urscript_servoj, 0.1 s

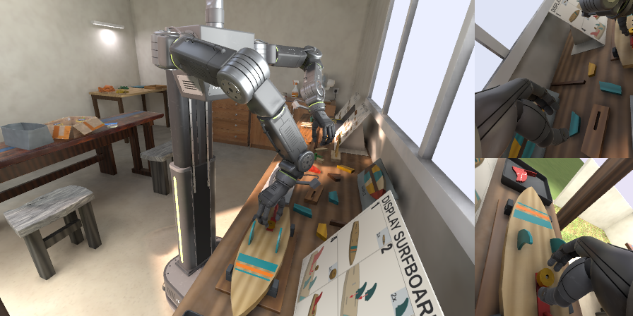R joints 84 5 -141 78 -85 75 0, 443 -145 79, 1 1 -100, -29 -96 -1, 34, tips 13 16 104, 20 62 105, 5 63 106, -9 34 55, -18 33 49. L joints 96 74 -127 134 33 -42 62, 404 223 230, 0 0 -100, -91 41 0, 30, tips 12 -17 104, 17 -60 105, 3 -61 105, -11 -61 102, -23 -63 92. Torso joints 900. Base. Camera 737 -643 517, -61 69 -39, 75 66 2
servoj([1.4638, 0.0839, -2.4635, 1.3560, -1.4809, 1.3026, 0.0018]) # right
rq_move(148) # right
set_thumb([0.013, 0.016, 0.104]) # right
set_index([0.020, 0.062, 0.105]) # right
set_middle([0.005, 0.063, 0.106]) # right
set_ring([-0.009, 0.034, 0.055]) # right
set_little([-0.018, 0.033, 0.049]) # right
servoj([1.6746, 1.2844, -2.2210, 2.3379, 0.5747, -0.7376, 1.0766]) # left
rq_move(159) # left
set_thumb([0.012, -0.017, 0.104]) # left
set_index([0.017, -0.060, 0.105]) # left
set_middle([0.003, -0.061, 0.105]) # left
set_ring([-0.011, -0.061, 0.102]) # left
set_little([-0.023, -0.063, 0.092]) # left
set_torso([0.900])
set_base([0.000, 0.000, 0.0000])

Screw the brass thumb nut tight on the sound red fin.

servoj([1.4974, 0.1036, -2.5247, 1.5932, -1.9193, 1.2426, -0.1800]) # right
set_ring([-0.009, 0.034, 0.054]) # right
servoj([1.6739, 1.2822, -2.2201, 2.3385, 0.5737, -0.7396, 1.0791]) # left
set_base([0.000, 0.000, 0.0001])
